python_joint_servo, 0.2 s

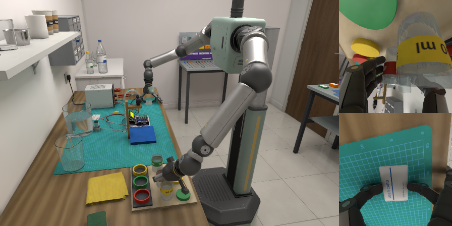R joints 36 54 -50 63 -69 -22 -90, 486 -503 1, 0 -2 -100, -99 12 -1, 46, tips 0 -34 129, 23 102 130, 0 30 130, -23 102 130. L joints 68 68 -121 66 -6 46 -42, 508 462 62, 31 -64 -71, 90 43 1, 49, tips 0 33 145, 23 -30 147, 0 -33 147, -23 -30 147. Torso joints 812. Base. Camera 613 1211 710, -15 -89 -42, -99 17 1
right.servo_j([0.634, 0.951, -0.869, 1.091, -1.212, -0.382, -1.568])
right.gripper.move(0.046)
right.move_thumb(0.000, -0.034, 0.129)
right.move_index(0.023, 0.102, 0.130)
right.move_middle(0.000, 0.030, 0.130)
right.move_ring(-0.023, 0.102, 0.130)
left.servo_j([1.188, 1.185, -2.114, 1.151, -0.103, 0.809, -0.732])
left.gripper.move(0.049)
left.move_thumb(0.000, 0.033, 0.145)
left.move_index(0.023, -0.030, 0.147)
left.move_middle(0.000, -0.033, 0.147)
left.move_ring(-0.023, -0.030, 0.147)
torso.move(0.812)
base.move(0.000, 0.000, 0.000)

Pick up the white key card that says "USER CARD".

right.servo_j([0.636, 0.962, -0.865, 1.112, -1.230, -0.383, -1.553])
right.gripper.move(0.031)
right.move_thumb(0.000, -0.028, 0.130)
right.move_index(0.023, 0.096, 0.135)
right.move_middle(0.000, 0.021, 0.127)
right.move_ring(-0.023, 0.096, 0.135)
left.servo_j([1.238, 1.213, -2.128, 1.197, -0.144, 0.795, -0.747])
left.gripper.move(0.033)
left.move_thumb(0.000, 0.022, 0.143)
left.move_index(0.023, -0.024, 0.146)
left.move_middle(0.000, -0.023, 0.145)
left.move_ring(-0.023, -0.024, 0.146)
